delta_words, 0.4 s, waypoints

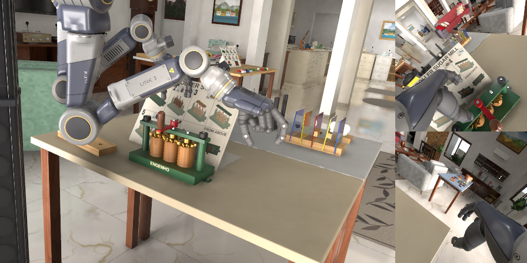R 178 238 749, 34 94 0, 87 -32 -37, 50, tips 15 14 125, 24 79 125, 6 79 125, -10 40 66, -22 39 60. L -48 227 1106, 9 99 -5, -77 4 -64, 80, tips 15 1 125, 24 -94 125, 6 -94 125, -10 -40 66, -22 -39 59. Base. Camera 479, 3 30 95, 99 -10 0

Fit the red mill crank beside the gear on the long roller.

R right 0 open 1t500500500i500500500r500500500l500500500 L left 13 up 38 away 16 ccw 14 tipright 9 open 1t500500500i500500500m500500500r500500499l500500500
